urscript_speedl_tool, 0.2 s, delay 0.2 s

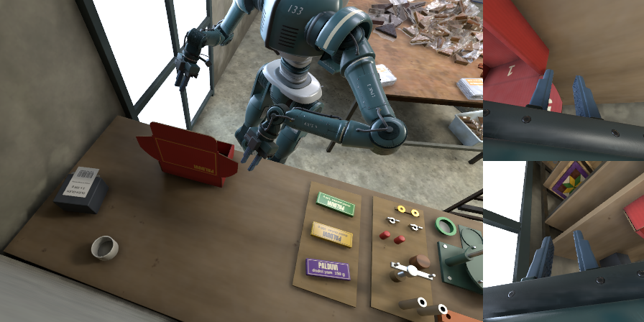R -218 741 882, -39 87 -30, 60 -1 -80, 30. L 70 742 494, -39 86 -33, 61 -2 -79, 30. Base. Camera 878, 5 83 56, 100 -6 0

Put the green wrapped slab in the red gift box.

speedl(in_tool([0.000, 0.000, 0.000, 0.00, 0.00, 0.00]), a=5) # right
rq_move(186) # right
speedl(in_tool([0.234, 0.178, -0.075, 0.28, 0.46, 0.99]), a=5) # left
rq_move(93) # left
set_base([0.000, 0.000, 0.00])
